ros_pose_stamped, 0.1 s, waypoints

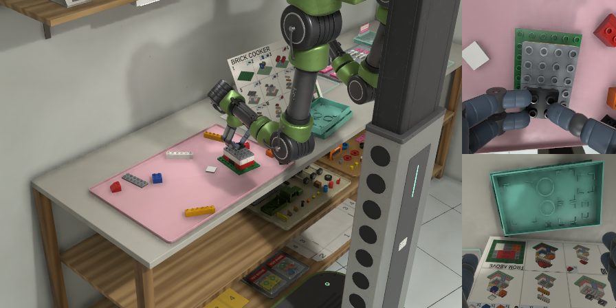R 463 -400 997, 0 0 -100, -9 100 0, 126, tips 0 -75 146, 12 74 147, -12 74 147. L 444 79 866, -1 -2 -100, -17 -98 2, 14, tips 0 16 130, 12 -15 131, -12 -15 131. Base. Camera -833 1528 2034, 57 -63 -53, -74 -68 1
right_pose: {position: {x: 0.4631, y: -0.4004, z: 0.9972}, orientation: {x: 0.044, y: -0.999, z: 0.001, w: 0.001}}
right_gripper: {position: 0.1261}
right_thumb: {thumb_x: 0.0000, thumb_y: -0.0749, thumb_z: 0.1456}
right_index: {index_x: 0.0115, index_y: 0.0737, index_z: 0.1467}
right_middle: {middle_x: -0.0115, middle_y: 0.0737, middle_z: 0.1467}
left_pose: {position: {x: 0.4443, y: 0.0791, z: 0.8656}, orientation: {x: 0.996, y: -0.086, z: -0.002, w: 0.008}}
left_gripper: {position: 0.0144}
left_thumb: {thumb_x: 0.0000, thumb_y: 0.0163, thumb_z: 0.1296}
left_index: {index_x: 0.0115, index_y: -0.0152, index_z: 0.1310}
left_middle: {middle_x: -0.0115, middle_y: -0.0153, middle_z: 0.1310}
base: {forward: 0.0000, left: 0.0000, turn_left: 0.000}

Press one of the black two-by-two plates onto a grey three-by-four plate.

right_pose: {position: {x: 0.4632, y: -0.4004, z: 0.9971}, orientation: {x: 0.041, y: -0.999, z: -0.002, w: -0.004}}
right_index: {index_x: 0.0115, index_y: 0.0736, index_z: 0.1467}
right_middle: {middle_x: -0.0115, middle_y: 0.0736, middle_z: 0.1467}
left_pose: {position: {x: 0.4210, y: 0.0604, z: 0.8581}, orientation: {x: 0.996, y: -0.086, z: -0.004, w: 0.011}}
left_gripper: {position: 0.0000}
left_thumb: {thumb_x: 0.0000, thumb_y: 0.0072, thumb_z: 0.1241}
left_index: {index_x: 0.0115, index_y: -0.0084, index_z: 0.1274}
left_middle: {middle_x: -0.0115, middle_y: -0.0074, middle_z: 0.1275}
base: {forward: -0.0007, left: 0.0005, turn_left: 0.000}
